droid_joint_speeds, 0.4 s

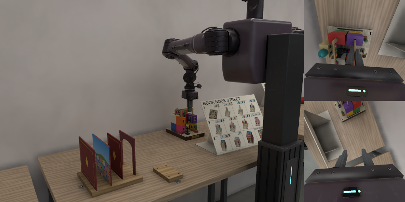R joints 125 78 -116 116 -78 19 61, 431 -298 366, 11 29 -95, 94 -35 0, 42. L joints 88 4 -111 71 -69 4 -113, 504 -10 168, 0 -1 -100, -100 2 0, 3. Torso joints 852. Base. Camera -694 1031 532, 83 -52 -19, -54 -84 -2

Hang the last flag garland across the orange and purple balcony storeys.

[0.00, -0.01, 0.00, -0.01, 0.00, 0.00, 0.00, 0.62, -0.05, -0.04, -0.04, -0.09, 0.04, 0.00, -0.05, 1.00, 0.000, 0.000, 0.000, 0.000]
